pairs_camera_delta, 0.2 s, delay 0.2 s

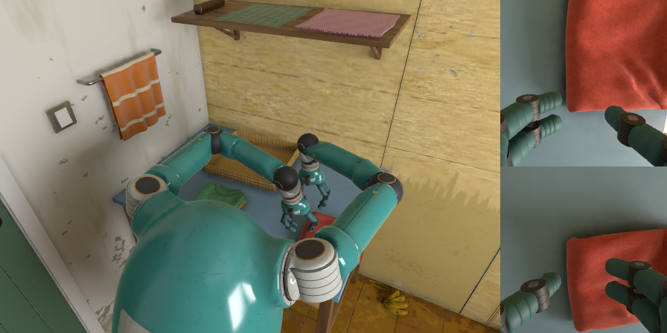R 226 128 1214, 16 86 49, 90 8 -44, 39, tips 0 -29 146, 12 27 146, -12 27 146. L 172 202 1124, 29 72 63, 88 7 -47, 38, tips 0 28 145, 12 -27 146, -12 -27 146. Base. Camera 1718, -4 -80 -60

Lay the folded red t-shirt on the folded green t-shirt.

R: position x=+2 y=+41 z=+28 rotation rx=-0.3 ry=+0.4 rz=-0.6 grip=-3 thumb thumb_x=+0 thumb_y=+1 thumb_z=-1 index index_x=+0 index_y=-2 index_z=+0 middle middle_x=+0 middle_y=-2 middle_z=+0 | L: position x=+2 y=+42 z=+28 rotation rx=-1.0 ry=+0.5 rz=-0.6 grip=-1 thumb thumb_x=+0 thumb_y=+0 thumb_z=+0 index index_x=+0 index_y=+0 index_z=+0 middle middle_x=+0 middle_y=+1 middle_z=+1 | base forward=+0 left=+0 turn_left=+0.0
